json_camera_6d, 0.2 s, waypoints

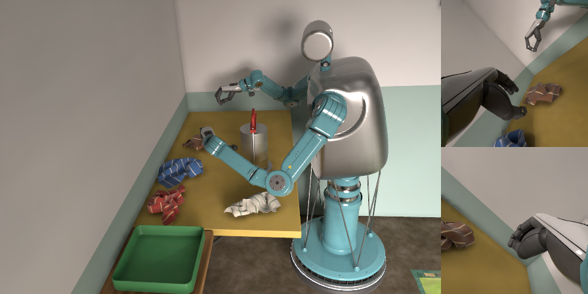R 1 -218 1845, -42 76 49, -90 -42 -11, 0, tips 14 57 113, 21 46 117, 5 48 113. L -61 -20 1617, -15 40 91, 29 89 -35, 40, tips 15 -20 124, 21 -74 125, 5 -77 125. Base. Camera 865, -8 -87 -48
{"right": {"position": [0.001, -0.218, 1.845], "rotation": [-0.123, 0.490, -0.863, -0.900, -0.422, -0.111], "gripper": 0.000, "thumb": [0.014, 0.057, 0.113], "index": [0.021, 0.046, 0.117], "middle": [0.005, 0.048, 0.113]}, "left": {"position": [-0.061, -0.020, 1.617], "rotation": [0.945, -0.213, 0.247, 0.291, 0.892, -0.345], "gripper": 0.040, "thumb": [0.015, -0.020, 0.124], "index": [0.021, -0.074, 0.125], "middle": [0.005, -0.077, 0.125]}, "base": [0.000, 0.000, 0.000]}

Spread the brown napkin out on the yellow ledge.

{"right": {"position": [0.001, -0.218, 1.845], "rotation": [-0.123, 0.489, -0.863, -0.900, -0.422, -0.111], "gripper": 0.038, "thumb": [0.014, 0.021, 0.124], "index": [0.023, 0.076, 0.125], "middle": [0.004, 0.073, 0.124]}, "left": {"position": [-0.057, -0.035, 1.661], "rotation": [0.970, -0.175, 0.168, 0.223, 0.918, -0.329], "gripper": 0.038, "thumb": [0.015, -0.020, 0.125], "index": [0.021, -0.074, 0.125], "middle": [0.004, -0.076, 0.125]}, "base": [0.000, 0.000, 0.000]}
